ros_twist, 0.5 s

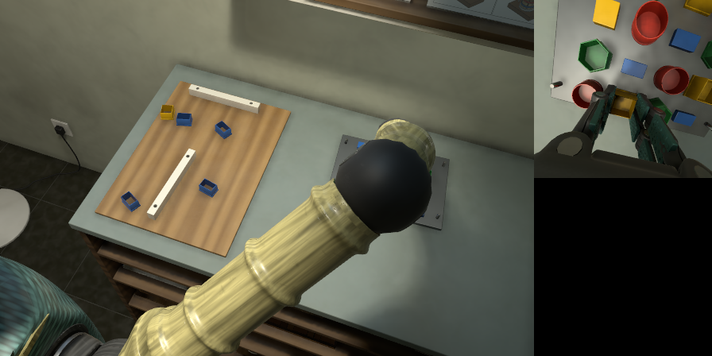R 718 -549 40, 1 0 -100, 2 -100 0, 34. Base. Camera -14 -488 1091, 54 17 -82, 31 -95 1

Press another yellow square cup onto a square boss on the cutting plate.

twist: {linear: {x: 0.000, y: 0.000, z: 0.000}, angular: {x: 0.00, y: 0.00, z: 0.00}}
gripper: {position: 0.049}
cmd_vel: {linear: {x: 0.000, y: 0.000}, angular: {z: 0.000}}
